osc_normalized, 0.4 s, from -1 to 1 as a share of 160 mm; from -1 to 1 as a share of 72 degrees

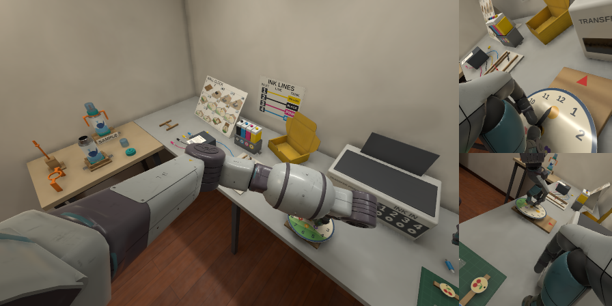R 654 -558 137, -11 4 -99, 18 98 2, 27, tips 22 25 153, 22 90 155, 9 54 93. L 625 -113 48, -6 1 -100, -70 -72 4, 0, tips 24 -45 134, 27 -70 136, 9 -56 79. Base. Camera 150 33 718, 69 29 -66, 39 -92 0

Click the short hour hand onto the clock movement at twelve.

[0.000, 0.000, 0.000, 0.000, 0.000, 0.000, 0.55, 0.000, 0.000, 0.000, 0.000, 0.000, 0.000, 0.000, 0.000, 0.000, -0.011, -0.011, -0.004, 0.000, 0.000, 0.000, 1.00, 0.002, 0.005, 0.000, 0.000, 0.000, 0.000, 0.000, 0.000, 0.000, 0.000, 0.000, 0.000]
